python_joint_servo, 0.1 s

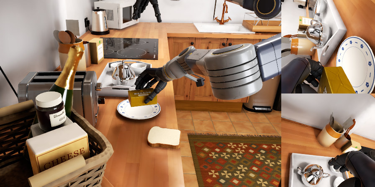R joints 44 101 -70 93 65 -102 76, 544 -234 362, 1 3 -100, 84 -54 -1, 96, tips 15 -12 123, 21 106 124, 4 106 125, -13 107 122, -28 104 102. L joints 19 75 -107 93 23 -43 19, 537 -48 110, 60 14 -79, -26 96 -3, 57, tips 16 -13 125, 21 -85 126, 4 -85 125, -12 -85 122, -27 -82 109. Torso joints 714. Camera 498 780 519, 6 -90 -43, -100 -7 1
right.servo_j([0.773, 1.764, -1.213, 1.629, 1.142, -1.775, 1.325])
right.gripper.move(0.096)
right.move_thumb(0.015, -0.012, 0.123)
right.move_index(0.021, 0.106, 0.124)
right.move_middle(0.004, 0.106, 0.125)
right.move_ring(-0.013, 0.107, 0.122)
right.move_little(-0.028, 0.104, 0.102)
left.servo_j([0.338, 1.312, -1.860, 1.625, 0.401, -0.754, 0.337])
left.gripper.move(0.057)
left.move_thumb(0.016, -0.013, 0.125)
left.move_index(0.021, -0.085, 0.126)
left.move_middle(0.004, -0.085, 0.125)
left.move_ring(-0.012, -0.085, 0.122)
left.move_little(-0.027, -0.082, 0.109)
torso.move(0.714)

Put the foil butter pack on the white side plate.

right.servo_j([0.774, 1.762, -1.214, 1.631, 1.141, -1.774, 1.327])
left.servo_j([0.214, 1.329, -1.854, 1.485, 0.484, -0.636, 0.260])
left.gripper.move(0.042)
left.move_thumb(0.015, -0.031, 0.122)
left.move_index(0.021, -0.078, 0.125)
left.move_middle(0.004, -0.078, 0.124)
left.move_ring(-0.012, -0.082, 0.122)
